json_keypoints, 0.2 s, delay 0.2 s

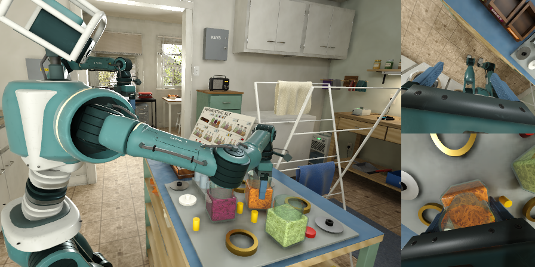R 525 -400 72, -1 0 -100, -73 -69 1, 86. L 352 221 288, 0 0 -100, 0 -100 0, 110. Base. Camera -171 -760 469, 70 67 -25, 69 -72 3
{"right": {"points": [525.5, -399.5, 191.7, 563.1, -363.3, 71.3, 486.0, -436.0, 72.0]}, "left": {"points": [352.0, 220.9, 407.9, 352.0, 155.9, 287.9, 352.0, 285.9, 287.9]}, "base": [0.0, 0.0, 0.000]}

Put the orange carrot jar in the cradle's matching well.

{"right": {"points": [525.5, -397.6, 219.8, 559.5, -364.9, 99.5, 489.6, -430.7, 100.2]}, "base": [-0.1, 0.1, 0.000]}
